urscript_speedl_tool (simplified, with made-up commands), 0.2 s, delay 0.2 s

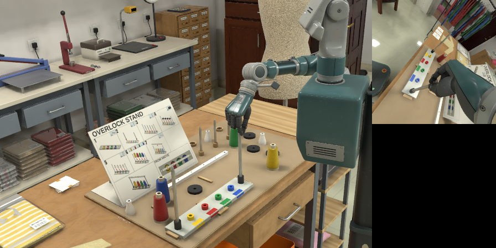R 160 697 1494, 0 100 0, -67 0 -74, 0, tips 16 38 124, 20 51 124, 7 44 69, -10 41 63, -21 40 57. Base. Camera 941, -2 40 92, 100 6 0

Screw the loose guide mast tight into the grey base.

speedl(in_tool([-0.002, 0.001, 0.001, 0.00, 0.00, 0.00]), a=5)
rq_move(237)
set_thumb([0.021, -0.002, 0.000])
set_index([-0.018, 0.002, -0.002])
set_middle([0.000, 0.000, 0.000])
set_ring([0.000, 0.000, 0.000])
set_little([0.000, 0.000, 0.000])
set_base([0.000, 0.000, 0.00])
